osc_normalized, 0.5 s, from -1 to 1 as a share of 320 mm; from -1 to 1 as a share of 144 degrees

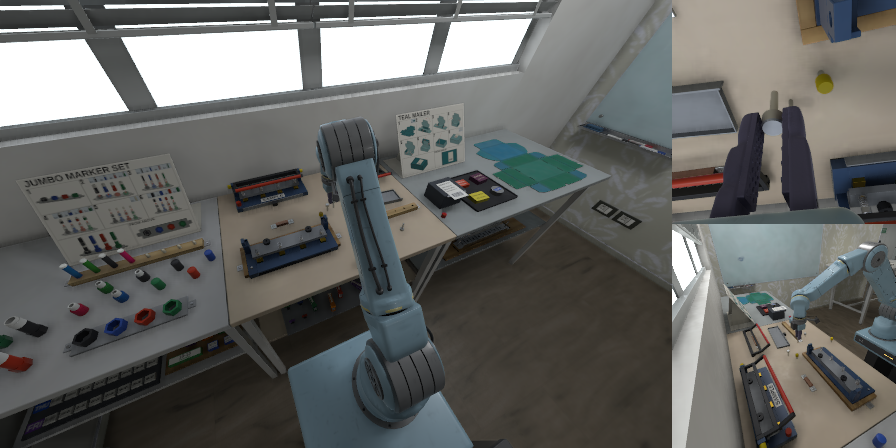R 634 -98 114, 0 0 -100, 1 100 0, 14. Head -23 46. Camera 14 152 669, 64 -28 -72, -40 -92 0

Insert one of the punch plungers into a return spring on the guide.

[-0.242, 0.235, 0.065, -0.002, -0.001, 0.000, 0.71, 0.000, 0.000]
